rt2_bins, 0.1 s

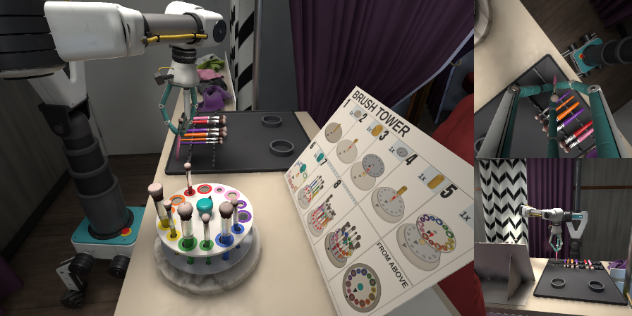R 431 -133 109, -15 -2 -99, -47 88 6, 5, tips 0 -6 198, 12 7 198, -5 3 198. Base. Camera 636 -796 466, -5 83 -56, 100 6 0

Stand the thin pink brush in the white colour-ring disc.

0 128 128 128 128 128 128 254 128 127 129 128 128 128 126 129 129 128 128 128
